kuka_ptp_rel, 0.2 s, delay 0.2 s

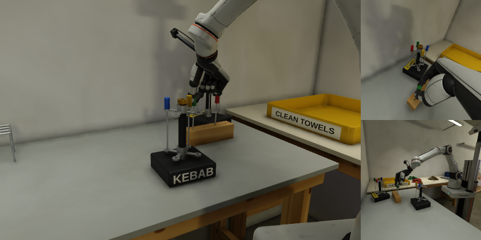R joints -18 28 89 -51 40 89, 791 176 176, 25 30 -92, 70 -71 -4, 0, tips 22 51 176, 22 83 178, 9 62 100, -14 57 89, -30 56 80. Torso joints 483. Camera -236 371 417, 95 -13 -30, -14 -99 1

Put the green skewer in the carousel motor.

PTP_REL {A1 -0.01, A2 -2.17, A3 -1.89, A4 1.45, A5 4.32, A6 -4.26}
SET_thumb({thumb_x 0.0, thumb_y -1.4, thumb_z 0.5})
SET_index({index_x -0.3, index_y 1.1, index_z 0.1})
SET_middle({middle_x 0.1, middle_y 0.2, middle_z -2.7})
SET_ring({ring_x -0.4, ring_y 0.6, ring_z -2.6})
SET_little({little_x -0.4, little_y 0.8, little_z -2.2})
